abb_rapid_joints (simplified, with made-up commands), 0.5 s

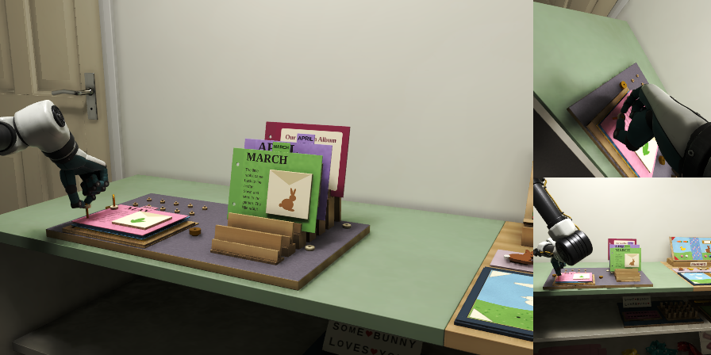R joints -33 28 120 3 -51 19, 291 -357 62, 0 -17 -98, 100 0 0, 4, tips 18 32 107, 18 60 108, 6 43 69, -10 41 61, -21 40 55. Torso joints 432. Base. Camera -805 -976 400, 95 20 -23, 20 -98 -1
MoveAbsJ [-32.6,28.4,119.7,2.5,-51.0,18.9], v10, fine, tool0;
g_MoveTo 4.3;
Set_thumb [17.6,32.2,106.6];
Set_index [18.4,59.5,108.1];
Set_middle [6.4,43.4,68.7];
Set_ring [-9.5,40.8,61.3];
Set_little [-21.5,40.3,55.4];
Set_torso [432.3];
Set_base [0.0,0.0,0.0];

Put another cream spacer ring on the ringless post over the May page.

MoveAbsJ [-33.9,34.5,116.6,14.1,-43.8,21.9], v100, fine, tool0;
g_MoveTo 0.8;
Set_thumb [17.6,33.4,105.3];
Set_index [19.1,55.6,106.2];
Set_middle [6.3,43.5,69.2];
Set_ring [-9.6,40.9,61.1];
Set_little [-21.1,39.8,55.8];
